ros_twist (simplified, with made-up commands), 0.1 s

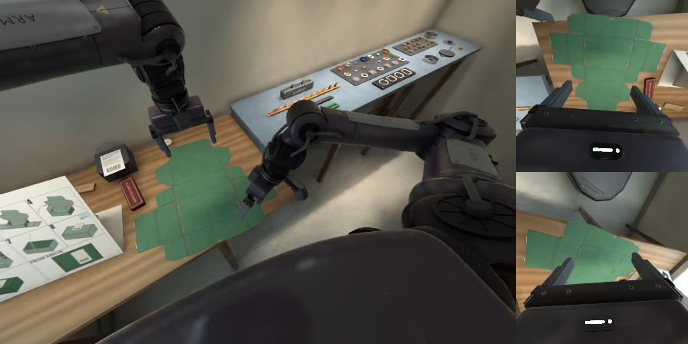R 357 -119 178, 4 41 -91, -54 78 33, 110. L 512 -13 313, 0 0 -100, 0 100 0, 110. Base. Camera 122 -32 695, 52 -23 -82, -41 -91 0

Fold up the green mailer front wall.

right_twist: {linear: {x: -0.052, y: 0.159, z: -0.011}, angular: {x: -0.32, y: -0.43, z: 0.84}}
right_gripper: {position: 0.110}
left_twist: {linear: {x: 0.000, y: 0.000, z: 0.000}, angular: {x: 0.00, y: 0.00, z: 0.00}}
left_gripper: {position: 0.110}
cmd_vel: {linear: {x: 0.000, y: 0.000}, angular: {z: 0.00}}
